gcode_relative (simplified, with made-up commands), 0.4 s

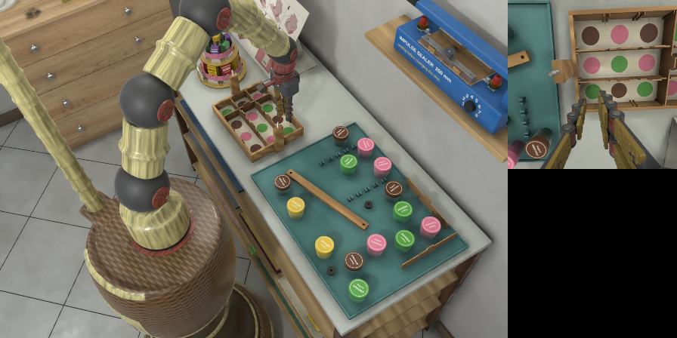R 614 5 936, 1 0 -100, 37 93 1, 20. Base. Camera -272 -652 2199, 42 40 -82, 60 -80 -8

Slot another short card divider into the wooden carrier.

G91 G1 X-8.6 Y-94.8 Z5.1 A-0.1 B0.1 C-0.5 S20.0
